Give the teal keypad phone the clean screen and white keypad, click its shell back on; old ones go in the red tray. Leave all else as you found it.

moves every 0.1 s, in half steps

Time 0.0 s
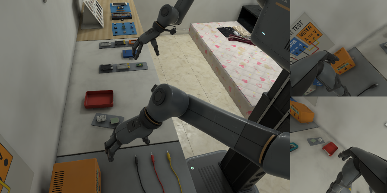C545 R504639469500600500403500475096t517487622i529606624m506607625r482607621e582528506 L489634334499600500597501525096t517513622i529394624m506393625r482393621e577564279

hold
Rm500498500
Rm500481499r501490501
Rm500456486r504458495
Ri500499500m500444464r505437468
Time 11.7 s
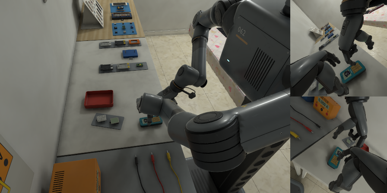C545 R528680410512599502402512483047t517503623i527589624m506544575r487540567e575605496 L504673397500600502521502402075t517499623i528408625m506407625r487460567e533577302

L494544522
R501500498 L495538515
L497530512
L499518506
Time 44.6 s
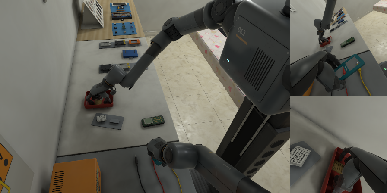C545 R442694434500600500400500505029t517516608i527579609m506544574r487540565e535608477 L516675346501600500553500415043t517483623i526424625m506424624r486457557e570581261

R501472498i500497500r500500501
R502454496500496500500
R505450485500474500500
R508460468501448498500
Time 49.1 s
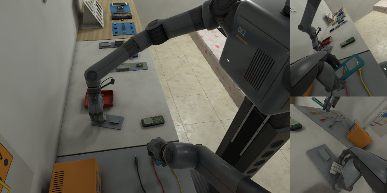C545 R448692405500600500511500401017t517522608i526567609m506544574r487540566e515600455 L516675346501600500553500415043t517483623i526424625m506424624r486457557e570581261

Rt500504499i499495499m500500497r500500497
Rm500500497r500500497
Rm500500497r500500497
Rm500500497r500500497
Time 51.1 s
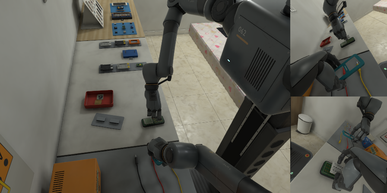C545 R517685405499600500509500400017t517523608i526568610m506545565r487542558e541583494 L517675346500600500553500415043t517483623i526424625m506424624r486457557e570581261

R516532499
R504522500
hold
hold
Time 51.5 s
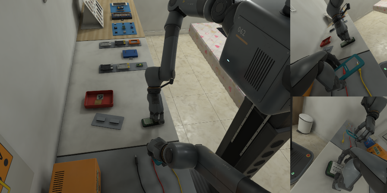C545 R518690405500600500509500400017t517523608i526568610m506545565r487542558e542586493 L516675346501600500553500415043t517483623i526424625m506424624r486457557e570581261

hold
hold
hold
hold
R501504498
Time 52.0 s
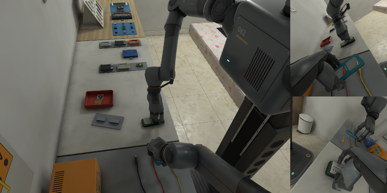C545 R518689405500600500509500400017t517523608i526568610m506545565r487542558e541586493 L516675346501600500553500415043t517483623i526424625m506424624r486457557e570581261

R501508498
R501510498
R500508500498498499500
R500504500
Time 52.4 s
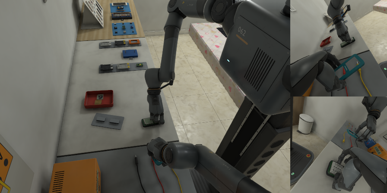C545 R519691405500600500510500400017t517523608i526568610m506545565r487542558e541587493 L516675346501600500553500415043t517483623i526424625m506424624r486457557e570581261

R498502499500500500500
hold
hold
hold
Rt501501499i500497499 Lt501487498i501506500m499506499
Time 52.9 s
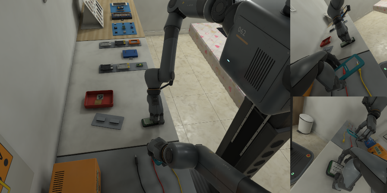C545 R518691405500600500509500400017t517523608i526568610m506545565r487542558e541588493 L516675346501600500553500415043t517483623i526424625m506424624r486457557e570581261

Rt501500500i500499500 Lt501489499i501505500m499505499
R500498500t500499500i500501500 Lt501491499i500504500m499505499
Rt499498500i500502500 Lt501492499i500504499m499504499
Rt499497500i500503500 Lt501493499i500504499m499504499r500501500
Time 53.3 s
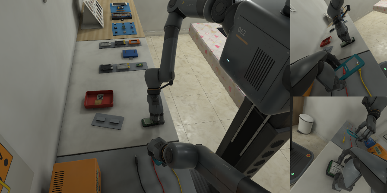C545 R518691405500600500509500400019t517522608i526569610m506545565r487542558e541587493 L516675346501600500553500415044t517484623i526424625m506424625r486457557e570581261

Rt500493500i501508500m500499504r500499503 Lt500493499i500503499r500501501
Rt500495500m500500506r500499505 Lt500494500i500503500
Ri500505499m500500506r500499506 Li500503500m500503500r500501502
Ri500501499m500500505r500499505 Li500503500
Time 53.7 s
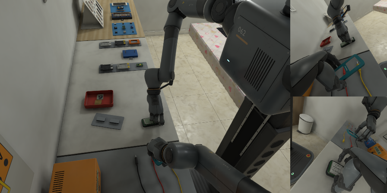C545 R518691405500600500509500400028t517516608i527576609m506544571r487541564e541587493 L516675346501600500553500415044t517485624i526424625m506424625r487458558e570581261

Rm500499504r500499504 Lr500500502
Lt500494499
R500498500r500500501 Lr500500501
R499486502
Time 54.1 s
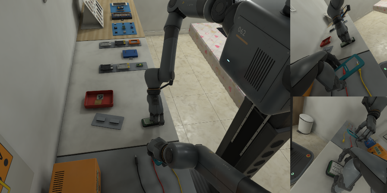C545 R518691405500600500509500400027t517516608i527576609m506543575r487540567e541587493 L516675346501600500553500415044t517485624i526424625m506424625r487458560e570581261

R496464505 Lr500501501
R474454514500506500500 Li500502500
R440458534500518500500
R413468550500528500500 L498500514500502500500
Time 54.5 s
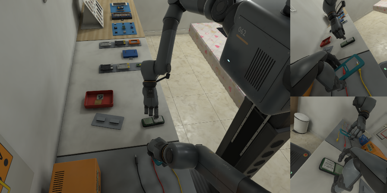C545 R510682410500600500501500400027t517516608i527576609m506543575r487540566e541580495 L516675346500600500553500415044t517484623i526423625m506424625r487459560e570581261

R396474557500532500500 L491502538500506500500
R390476561500532500500 L484504572500512500500e446516535
R389476563500534500500 L477506602502518501500e421522560
R390476561500534500500 L474506622502522501500
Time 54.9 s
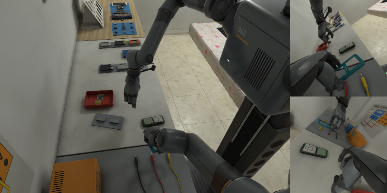C545 R487677423500600500476500403027t517516608i527576609m506543575r487540566e540573495 L512676363500600501544500410044t517484623i526423625m506424625r487459560e559584268

R392478562500532500500 L472506630500524500500
R398478558500530500500 L472506630501524498500
R407480553500528500500 L472506630503522499500
R424484544502524501500e485500491 L477510615502520501500
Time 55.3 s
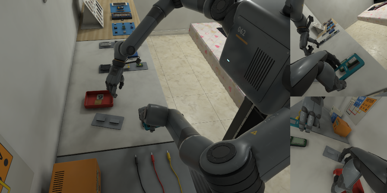C545 R465673435500600500456500410027t517516608i527576609m506543575r487540566e538574494 L507678391502600501528501404044t517484623i526423625m506424625r487459560e540585291

R449488529502516501500e486498491 L483516589502516501500
R473492516500508500500 L489524557502512501500
R491496505 L495532529
L498528510
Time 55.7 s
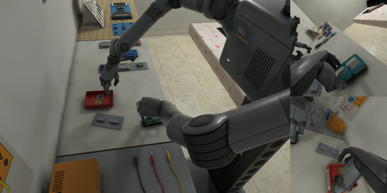C545 R460672438501600500451500413027t517516608i527576609m506543575r487540566e536574492 L504683402502600501521501402044t517484623i526423625m506424625r487459560e534585307

hold
hold
hold
hold
hold
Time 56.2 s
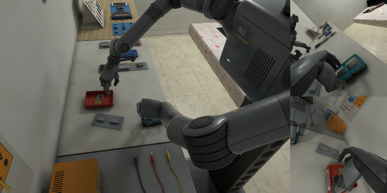C545 R460672438500600500451500413027t517516608i527576609m506543575r487540566e536574492 L504684402502600502522501402044t517484623i526423625m506424625r487459560e534587308

L504510502500498504500
L505518503500496509500
L504518500501496507500
L501514498
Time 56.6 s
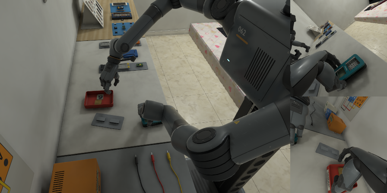C545 R460671437500600500451500413027t517516608i527576609m506543575r487540566e536574492 L505687402497600502524503403044t517484623i526423625m506424625r487459560e538594306

L500512500
L499510502
L500506500t501495500m500503499
hold
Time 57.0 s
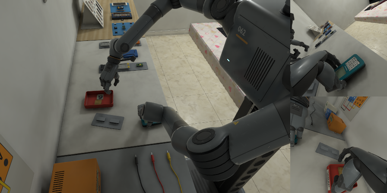C545 R460672438500600500451500413027t517516608i527576609m506543575r487540566e536574493 L505689402497600502523503403045t517485624i526423625m506424625r487459560e538596306

hold
L500500500
Lt500496500
Lt500499500i500501500m500501500
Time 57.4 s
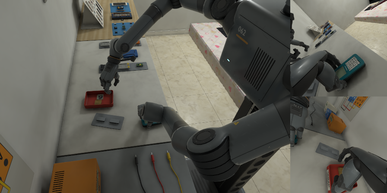C545 R460672438500600500451500413027t517516608i527576609m506543575r487540566e536574493 L505689402497600502524503403045t517485624i526423625m506424625r487459560e538596306

Lt500501500i500499500m500499500
Lt500501500i500498500m500498500
Lt500502500i500497500m500498500
Lt500502500i500497500m500497500
Lt500504500i500495500m500494500r500500501
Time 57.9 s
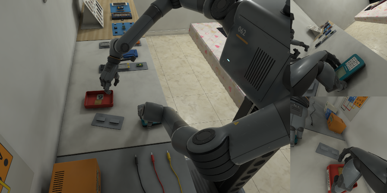C545 R460672438500600500451500413027t517516608i527576609m506543575r487540566e536574493 L505689402497600502524503403049t517487624i526421625m506422625r487459560e538596306

Lt500502500m500495500r500501503
Li500498500r500501505
hold
Lr500500503
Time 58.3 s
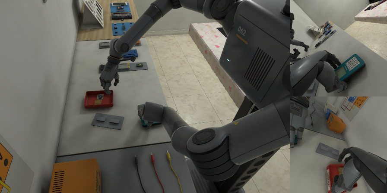C545 R460672438500600500451500413027t517516608i527576609m506543575r487540566e536574493 L505689402497600502524503403056t517489624i527417625m506417625r487460565e538596306

hold
L500498500m500501500r500500501
L502486501
L503476499
L506474501497498496500
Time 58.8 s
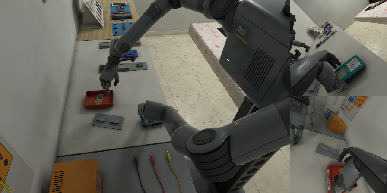C545 R460672438500600500451500413027t517516608i527576609m506543575r487540566e536574493 L505687402497600502524503403055t517489624i527417625m506418625r487460566e538595305

L512480503496496494500e490480502
hold
L504496502
hold
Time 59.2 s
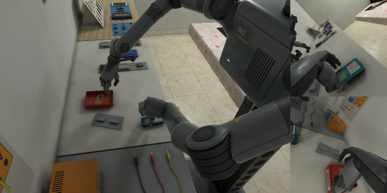C545 R460672438500600500451500413027t517516608i527576609m506543575r487540566e536574493 L506684402500600500525500403055t517489624i527417625m506418625r487460566e537592305

hold
hold
L502500501t500495500i500505500m500506500
L504502502t500489500i499510500m500512500
L505502503t500489500i499512500m500513500
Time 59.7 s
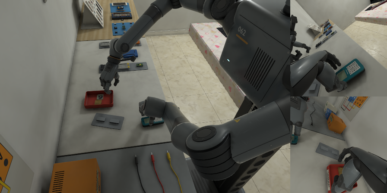C545 R460672438500600500451500413027t517516608i527576609m506543575r487540566e536574493 L507684403500600500525500403046t517485624i526422625m506423625r487460566e537592305

L506500501t500489500i499513500m500511500
L506500501t500491500i499507500
L504502500t500497499i500505499m500504499
L505502503t500499499
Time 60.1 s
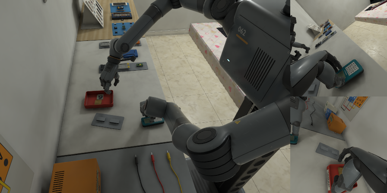C545 R460671438500600500451500413027t517516608i527576609m506543575r487540566e536574493 L508684403500600500525500403024t517474624i525433625m506434625r487460566e537593305

L505500503t500497499i500503499m500503499r500500499
L506500501t500499500i500500501m500500501r500500501
L504502500i500499500m500501500r500499500
L504504502t500498500i500501500r500500498
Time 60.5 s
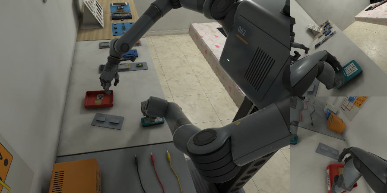C545 R460672438500600500451500413027t517516608i527576609m506543575r487540566e536574493 L509685403500600500525500403021t517473623i525435625m506435625r487460567e538594305

L502508501t500499501i500500499m500499500r500500501
L500514500t500499500i500500501m500499500r500500501
L500518500i500499500
L501522498
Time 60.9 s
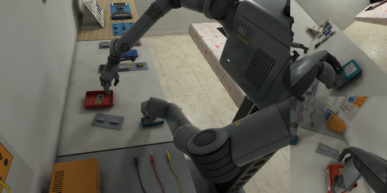C545 R460671438500600500451500413027t517516608i527576609m506543575r487540566e536574492 L509686404500600501525501403020t517473623i525436624m506435624r487460567e538595305

L502530496
L501534498
L500536496
L500538496t501496500i500501500m500501500r500500498
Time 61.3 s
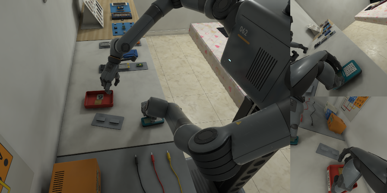C545 R461671437500600500451500413027t517516608i527576609m506543575r487540566e536574492 L509686404500600500525500403021t517473623i525435624m506435624r487460567e538595306

L500536496r500500497
L501524494
L501512494r500500497
L500498496
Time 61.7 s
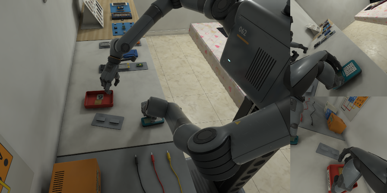C545 R460672438500600500451500413027t517516608i527576609m506543575r487540566e536574492 L509686404500600500525500403020t517472623i525435624m506436624r487459564e538595306

L500486496
R500498500 L500484500r500499498
Lt500502501i500499501m500498501r500500504
hold
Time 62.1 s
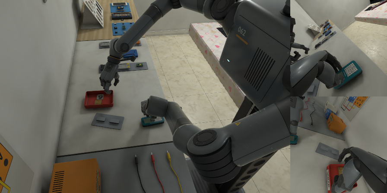C545 R460671438500600500451500413027t517516608i527576609m506543575r487540566e536574493 L509684403500600500525500403017t517470623i525436624m506436624r487459562e538594304

Lm500499500
hold
R500500500t500499500i500501500
R500490500t500494506i500506506 L502480496t500506500i501494500m500494500
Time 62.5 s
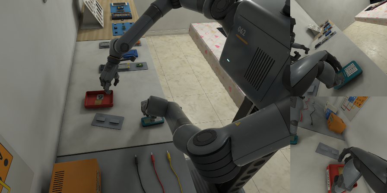C545 R460672438500600500451500413027t517516608i527576609m506543575r487540566e536574493 L509684404500600500525500403020t517472624i525435625m506435624r487459566e538594304

R500476500t500489512i501512513 L503456493t500511500i501489500m500489500
R501468498t500484514i501513514 L508440473500492500500t500516500i502484500m500484500
R503472499t500487510i501512509 L519438445500480500500t500518500i502483500m500483500
R503482499i500507503 L528444421500470500500t500518500i502482500m500482500
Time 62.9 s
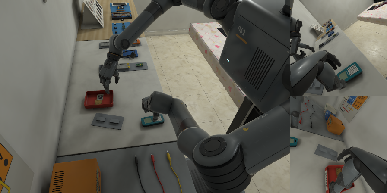C545 R460666438500600500451500413051t517500622i528592624m506543575r487540566e537571494 L511673398500600500532500405051t517487624i527419625m506419625r487459566e540590294

Rt500497501i500504501 L532450407500468500500t500516500i501485500m500484500
Rt500499500 L534454403501468498500
Rt500499500 L532456407499468497500e571482414
L526466426498472499500e559480435
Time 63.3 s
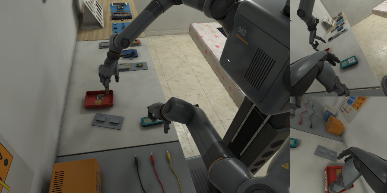C545 R460665438500600500451500413056t517498624i528596625m506543575r487540566e537570494 L518662378500600501553501415082t517503624i528404625m506404625r487459566e555589274

L518476447498480499500
L510488469
L503496488
L501500498500500500500
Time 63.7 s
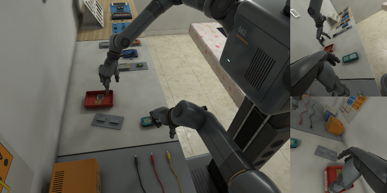C545 R460665438500600500451500413056t516497624i528596625m506543575r487540566e537570494 L520659370500600501561500421083t517503624i528404625m506403625r487459566e561587268

hold
hold
hold
hold
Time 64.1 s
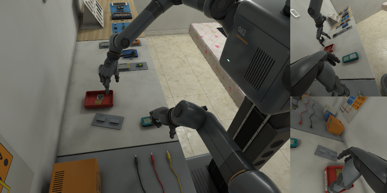C545 R460665438500600500451500413056t516497624i528596625m506543575r487540566e537570494 L520659370500600501561501421083t517503624i528404625m506403625r487459566e562587268

hold
hold
hold
hold
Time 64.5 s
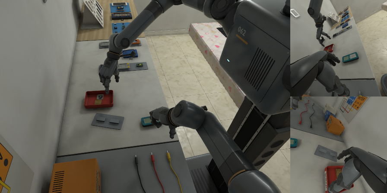C545 R460665438500600500451500413056t516497624i528596625m506543575r487540566e537570494 L520659370500600501561501421083t517503624i528404625m506403625r487459566e562587268

done
